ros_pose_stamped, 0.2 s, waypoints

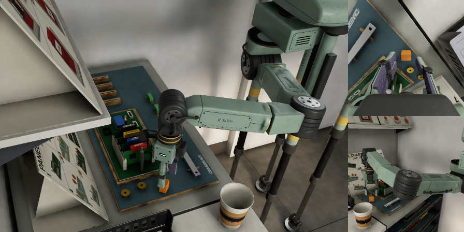R 680 247 82, 1 0 -100, 68 73 0, 48. Base. Camera 1024 915 932, -36 -68 -64, -91 41 8
pose: {position: {x: 0.6799, y: 0.2474, z: 0.0822}, orientation: {x: 0.367, y: 0.930, z: 0.000, w: 0.003}}
gripper: {position: 0.0484}
base: {forward: 0.0000, left: 0.0000, turn_left: 0.000}

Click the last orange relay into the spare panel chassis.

pose: {position: {x: 0.6799, y: 0.2474, z: 0.0582}, orientation: {x: 0.367, y: 0.930, z: 0.001, w: 0.003}}
base: {forward: -0.0007, left: 0.0002, turn_left: 0.000}
